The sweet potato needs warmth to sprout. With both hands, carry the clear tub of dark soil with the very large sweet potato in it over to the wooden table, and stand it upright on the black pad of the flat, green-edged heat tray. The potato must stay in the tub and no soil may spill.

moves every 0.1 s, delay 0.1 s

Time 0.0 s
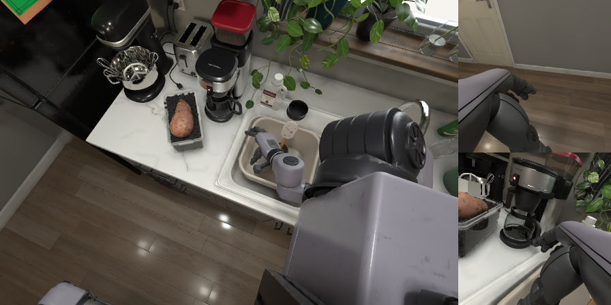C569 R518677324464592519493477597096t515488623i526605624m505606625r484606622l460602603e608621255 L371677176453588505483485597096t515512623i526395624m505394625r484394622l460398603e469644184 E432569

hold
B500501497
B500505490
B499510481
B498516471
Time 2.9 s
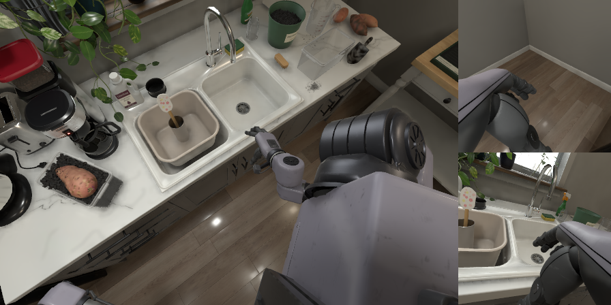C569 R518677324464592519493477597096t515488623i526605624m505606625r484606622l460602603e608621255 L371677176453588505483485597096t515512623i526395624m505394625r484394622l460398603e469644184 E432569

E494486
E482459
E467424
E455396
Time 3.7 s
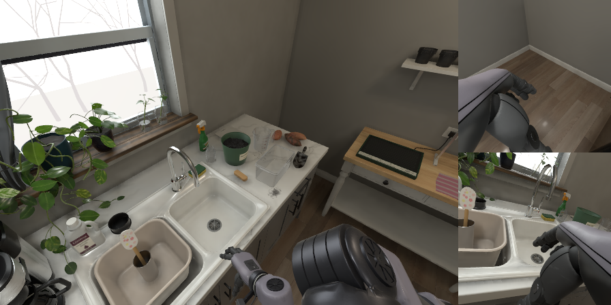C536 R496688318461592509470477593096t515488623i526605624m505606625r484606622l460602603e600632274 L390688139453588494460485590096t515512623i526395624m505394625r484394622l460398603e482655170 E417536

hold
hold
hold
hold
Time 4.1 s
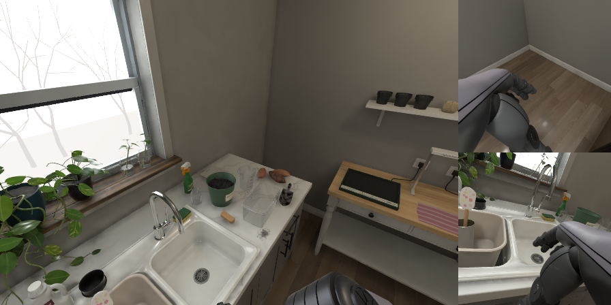C528 R490691317460592507464477591096t515488623i526605624m505606625r484606622l460602603e597636279 L395691132453588491455485588096t515512623i526395624m505394625r484394622l460398603e486658168 E414528

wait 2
E502500
E516503
E541508
E572515
E602522
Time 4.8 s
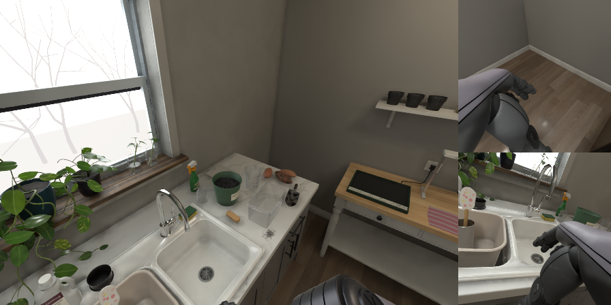C529 R496691317461592509470477593096t515488623i526605624m505606625r484606622l460602603e600635273 L390691138453588494460485590096t515512623i526395624m505394625r484394622l460398603e482658169 E418529

E628527
E646531
E656533
E657533
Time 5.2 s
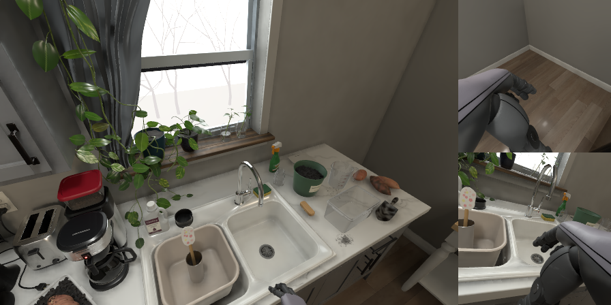C535 R540688307470592527518477596096t515488623i526605624m505606625r484606622l460602603e609633217 L360688202456588517509485598096t515512623i526395624m505394625r484394622l460398603e456655184 E447535

E649531
E633528
E609523
E578516
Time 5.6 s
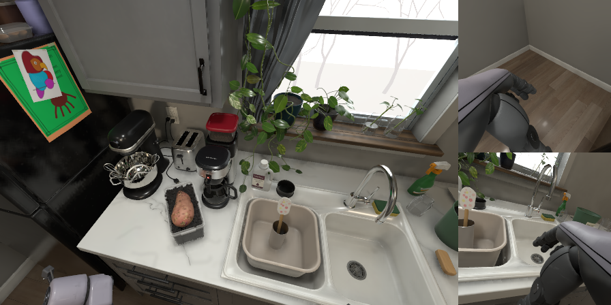C543 R580685265493592540573477565096t515488623i526605624m505606625r484606622l460602603e580630152 L373685292475588541567485573096t515512623i526395624m505394625r484394622l460398603e438652219 E484543

E545509
hold
hold
hold
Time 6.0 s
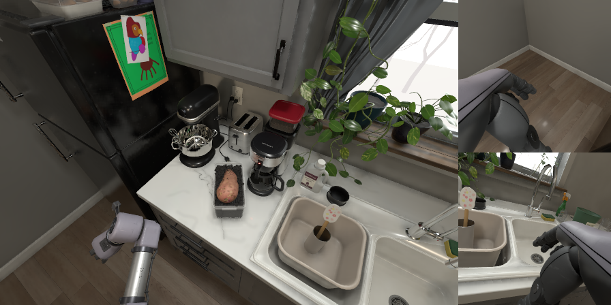C546 R587684243504592540587477543096t515488623i526605624m505606625r484606622l460602603e557629133 L395684323487588546584485552096t515512623i526395624m505394625r484394622l460398603e438651236 E500546

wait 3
Lt501500500i500499500
Lt520488503i501493497m500496500r500499500
Lt550458495i502483492m500486497r499491497l499498499
Lt559429477i504469479m500466488r498484494l498491494
